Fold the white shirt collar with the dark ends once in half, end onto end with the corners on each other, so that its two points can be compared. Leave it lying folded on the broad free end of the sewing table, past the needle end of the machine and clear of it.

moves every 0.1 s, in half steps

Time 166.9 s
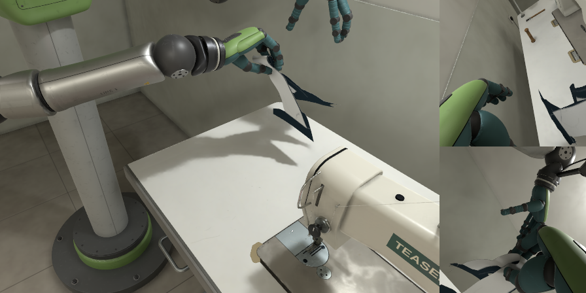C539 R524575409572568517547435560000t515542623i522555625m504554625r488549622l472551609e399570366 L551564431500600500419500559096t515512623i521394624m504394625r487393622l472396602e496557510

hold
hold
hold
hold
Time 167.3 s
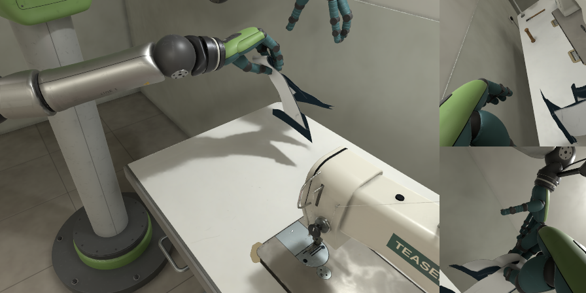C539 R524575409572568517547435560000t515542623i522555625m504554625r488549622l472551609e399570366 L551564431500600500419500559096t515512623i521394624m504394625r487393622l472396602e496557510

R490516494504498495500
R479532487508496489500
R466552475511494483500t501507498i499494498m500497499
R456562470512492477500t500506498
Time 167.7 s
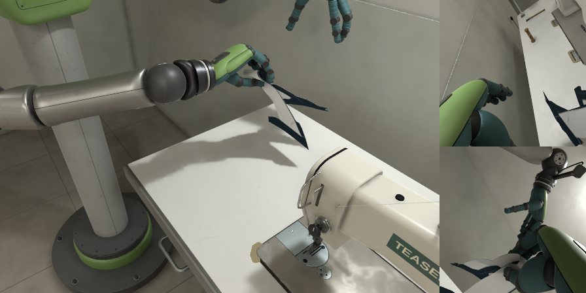C539 R519583406577559524538427557000t515542623i521555626m504554626r488549622l472551609e393577370 L551564431500600500419500559096t515512623i521394624m504394625r487393622l472396602e496557510

R449568466513494482500t501507498l501499500
R446566464509498488500t501509497i499492498m500496498
R445562462504498495500t501507498i499493498r500499500
R444560460503498501500t501506498l500499500
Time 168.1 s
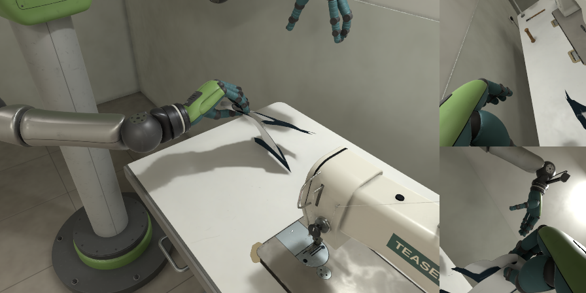C539 R507596398580552529531421553000t515542624i521555626m503553626r488548622l473550609e382587379 L551564431500600500419500559096t515512623i521394624m504394625r487393622l472396602e496557510

R444558460506500506500e453512494
R445560462509500509500e457508492
R450564464513500511500e466506496
R457564471514500513500
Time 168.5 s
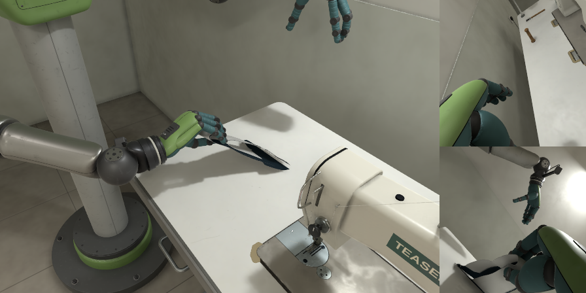C539 R496610390577554533537420547000t515542624i521555626m503553625r488548622l472549609e373589379 L551564431500600500419500559096t515512623i521394624m504394625r487393622l472396602e496557510

R467560477514500513500
R476552481514500513500
R487538489511500512500
R492526493507500508500
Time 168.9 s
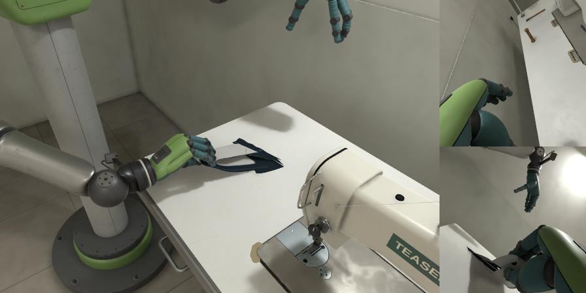C539 R491620387572558539544419539000t515542624i521555626m503553625r488548622l472549609e371590379 L551564431500600500419500559096t515512623i521394624m504394625r487393622l472396602e496557510

R495514496504500503500
hold
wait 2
Rt501505498i500496498m501498499r500502500l499502500
Rt500496500i500504499m501506500r499510501l498509501
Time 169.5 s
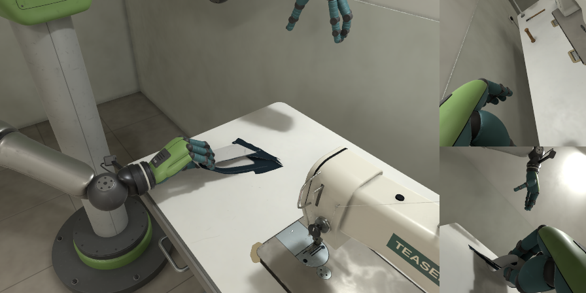C539 R490621386572557539544419538000t515542624i521555626m504553626r488549622l472550609e371590380 L551564431500600500419500559096t515512623i521394624m504394625r487393622l472396602e496557510

Rt500485501i500513500m501512500r500516501l499517501
Rt500482501i500515500m500512499r500517500l500518500
Rm500512500
Rr500509499l501507499
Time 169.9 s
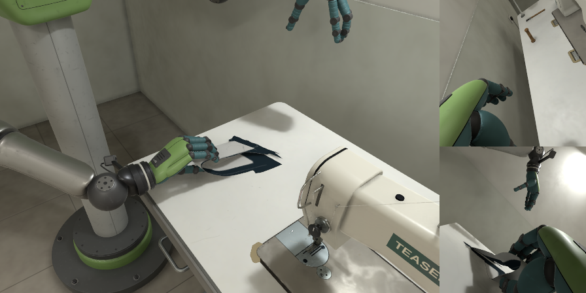C539 R491621386572557539544419538027t515526624i521569625m504566625r487566622l471568610e371590380 L551564431500600500419500559096t515512623i521394624m504394625r487393622l472396602e496557510

Rl501504499
Rr500503500
hold
hold
R493500495t500499500i500501500m500501500r500501500l500502500
